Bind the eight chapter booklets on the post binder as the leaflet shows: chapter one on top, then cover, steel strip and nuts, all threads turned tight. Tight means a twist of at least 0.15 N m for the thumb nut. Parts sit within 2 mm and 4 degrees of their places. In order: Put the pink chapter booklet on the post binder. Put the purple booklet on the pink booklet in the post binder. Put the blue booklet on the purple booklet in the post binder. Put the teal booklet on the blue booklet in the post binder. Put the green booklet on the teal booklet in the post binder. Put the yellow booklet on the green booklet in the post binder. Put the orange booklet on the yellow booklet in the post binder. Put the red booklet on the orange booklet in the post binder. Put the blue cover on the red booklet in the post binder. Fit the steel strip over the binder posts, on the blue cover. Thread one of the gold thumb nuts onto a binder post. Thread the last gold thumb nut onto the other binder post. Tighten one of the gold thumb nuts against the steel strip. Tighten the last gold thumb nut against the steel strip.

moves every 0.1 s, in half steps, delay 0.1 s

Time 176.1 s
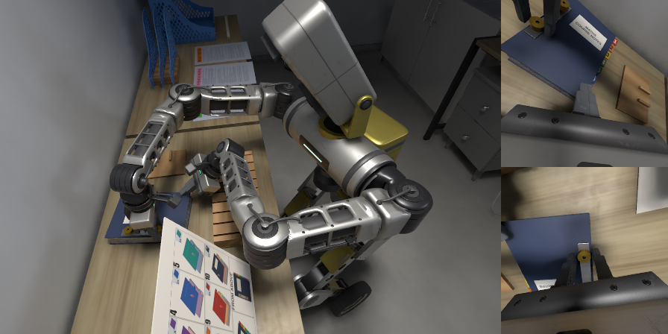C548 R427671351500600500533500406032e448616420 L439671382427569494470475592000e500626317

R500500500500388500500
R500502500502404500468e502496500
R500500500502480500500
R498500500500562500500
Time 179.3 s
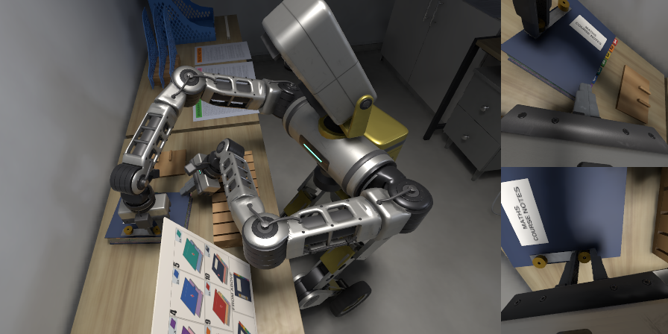C548 R427671351500600500600500501022e452601417 L439671382427569494470475592000e500626317

hold
hold
R500500500500454500510
R500500500500408500509
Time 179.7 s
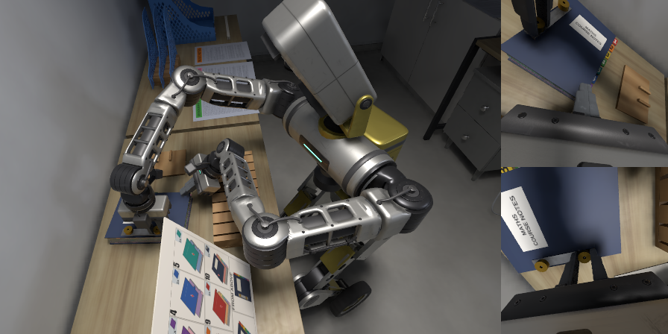C548 R427671351500600500599500512023e452602417 L439671382427569495470475592000e500626317

R500500500500390500500
R500502500500390500500
R498502500500390500500
R498500502502388500500e498508502
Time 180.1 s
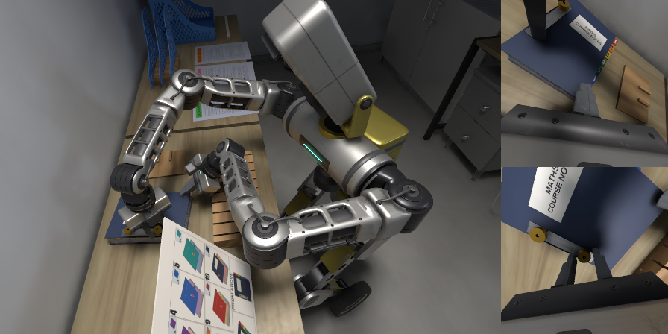C548 R427671350500600500560500580031e450606418 L439671382427569495470475592000e500626317

R500500502502388500500
R500500500500390500500
R500502500500390500500
R498500500500388500500
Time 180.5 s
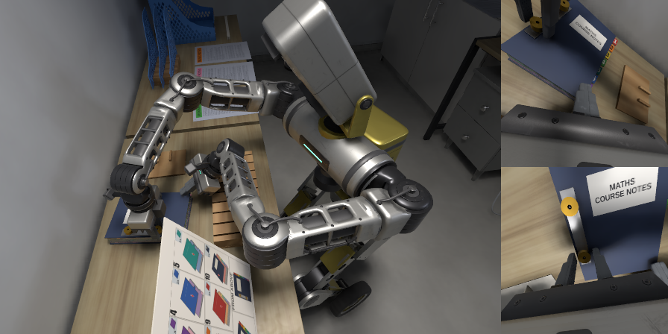C548 R427671351499600500471500596031e450608419 L439671382427569495470475592000e500626317

R500500500500388500500
R498500500500390500500
R500502500500390500500
R500502500500390500500
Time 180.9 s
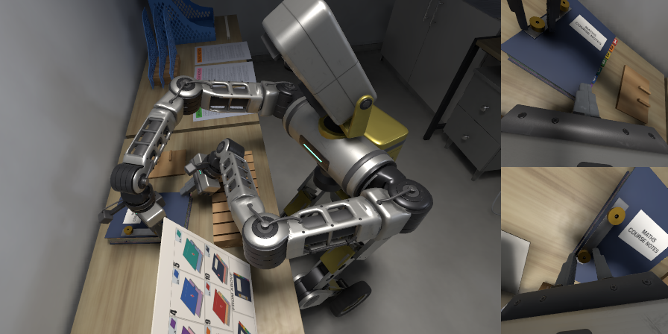C548 R427671351499600500415500553031e449611419 L439671382427569495470475592000e500626317

R500500500502388500500e500504500
R500500498502388500500
R500500498500390500500
R498500500500390498500
